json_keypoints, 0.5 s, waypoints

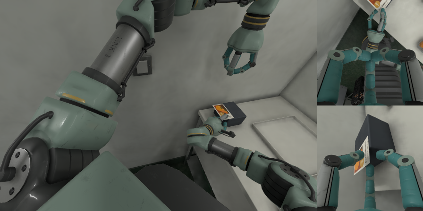R 632 55 73, 94 -21 -28, -24 19 -95, 26, tips 0 -21 147, 18 11 147, -18 11 146. L 580 107 360, 0 0 -100, 50 -87 0, 0, tips 0 9 133, 7 -2 134, -6 -3 134. Base. Head 39 46. Camera 91 52 624, 54 43 -72, 62 -78 0
{"right": {"points": [519.9, 81.1, 106.7, 637.8, 50.8, 95.4, 626.7, 59.8, 51.2], "thumb": [0.0, -21.3, 146.6], "index": [18.3, 10.9, 146.5], "middle": [-18.3, 10.5, 146.5]}, "left": {"points": [580.4, 107.2, 480.1, 585.2, 98.7, 360.1, 575.2, 116.0, 360.2], "thumb": [0.0, 8.6, 132.6], "index": [6.6, -2.4, 133.9], "middle": [-6.4, -2.9, 133.9]}, "base": [0.0, 0.0, 0.000], "head": [0.674, 0.799]}

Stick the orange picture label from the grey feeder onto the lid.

{"right": {"points": [524.0, 80.1, 108.2, 639.9, 51.8, 88.5, 632.8, 57.5, 60.6], "thumb": [0.0, -11.3, 146.6], "index": [11.5, 6.9, 146.6], "middle": [-11.5, 7.0, 146.5]}, "left": {"points": [580.3, 107.2, 480.3, 585.1, 98.7, 360.3, 575.1, 116.0, 360.3], "thumb": [0.0, 5.4, 131.1], "index": [0.6, -0.3, 130.3], "middle": [-0.6, -0.7, 130.4]}, "base": [-0.1, 0.0, 0.000], "head": [0.673, 0.798]}
